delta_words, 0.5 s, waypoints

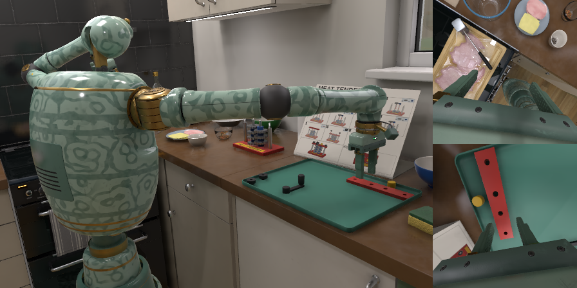R 413 396 1003, 0 100 0, -82 -1 -57, 48. L -452 162 1549, 18 96 23, 78 0 -62, 110. Base. Camera 446, -2 27 96, 100 6 0

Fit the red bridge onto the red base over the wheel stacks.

R right 5 down 9 near 5 cw 1 L right 0 B500500500
